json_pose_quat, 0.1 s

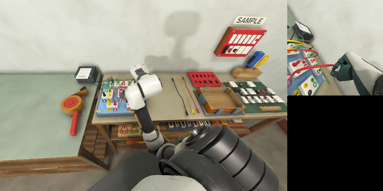R 460 -316 183, 40 -36 -85, 88 -11 46, 0, tips 15 40 125, 16 56 126, 7 44 66, -10 42 59, -22 40 53. Base. Head -38 46. Camera 95 -52 578, 48 -42 -77, -61 -79 5
{"arm": {"position": [0.460, -0.316, 0.183], "rotation": [0.274, 0.744, 0.608, 0.042], "gripper": 0.000, "thumb": [0.015, 0.040, 0.125], "index": [0.016, 0.056, 0.126], "middle": [0.007, 0.044, 0.066], "ring": [-0.010, 0.042, 0.059], "little": [-0.022, 0.040, 0.053]}, "base": [0.000, 0.000, 0.000], "head": [-0.662, 0.806]}

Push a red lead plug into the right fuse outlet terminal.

{"arm": {"position": [0.471, -0.295, 0.177], "rotation": [0.179, 0.745, 0.635, 0.092], "thumb": [0.016, 0.049, 0.122], "index": [0.018, 0.047, 0.123], "little": [-0.021, 0.040, 0.054]}}
